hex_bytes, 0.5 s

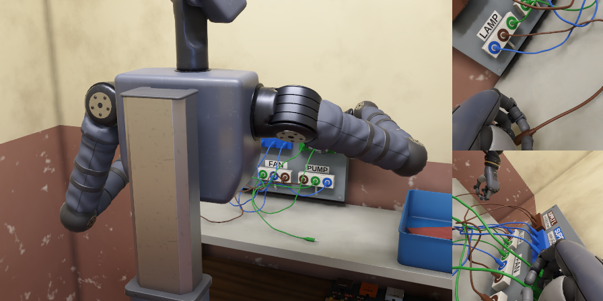R 274 467 1566, -20 91 37, -86 -34 37, 0, tips 17 36 106, 19 55 108, 7 44 74, -10 40 66, -21 39 60. L -186 626 1579, -4 100 9, -74 3 -67, 0, tips 17 -37 105, 19 -56 107, 6 -45 63, -10 -42 56, -22 -42 51. Base. Camera 673, 0 28 96, 100 2 0

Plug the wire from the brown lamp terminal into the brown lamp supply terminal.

75B7FD816800800800FFF8208F277683573076980280C7C08017FE7C68078097C27FE8027EC800800800FFF800800800800800800800800800800800800800800800800800800
